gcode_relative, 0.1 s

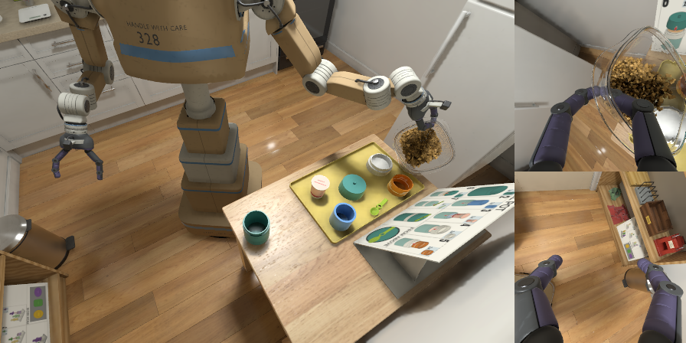R 379 -338 137, 61 -13 -78, 19 -93 31, 106, tips 0 -62 146, 0 61 147. L 150 847 226, -9 72 -68, 75 -40 -53, 0, tips 0 6 145, 0 -6 146. Base. Camera 797 317 805, -57 -6 -82, -8 100 -2

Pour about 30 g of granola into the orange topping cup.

T1 G91 G1 X0.0 Y0.0 Z0.0 A0.0 B0.0 C0.0 S106.1
T2 G91 G1 X0.4 Y-0.3 Z-0.5 A0.3 B0.2 C0.1 S0.0
